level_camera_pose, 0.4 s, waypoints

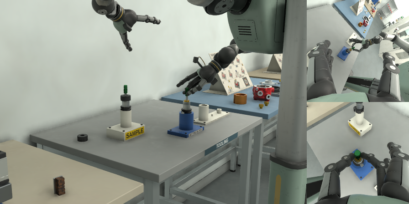R 154 326 1616, -73 66 -19, -27 -2 96, 11, tips 0 -16 144, 23 78 145, 0 13 146, -23 78 145. L -45 67 1482, 54 46 71, 77 -60 -20, 126, tips 0 76 145, 23 -74 147, 0 -74 147, -23 -74 147. Base. Camera 1369, 0 22 97, 100 0 0
R539581654427566481473498596011t500500500i500500500m500500500r500500500 L489517621554546571577440480126t500500500i500500500m500500500r500500500 B500500500

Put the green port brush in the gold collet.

R538582654427566481473498596000t500505498m500493497r500501500
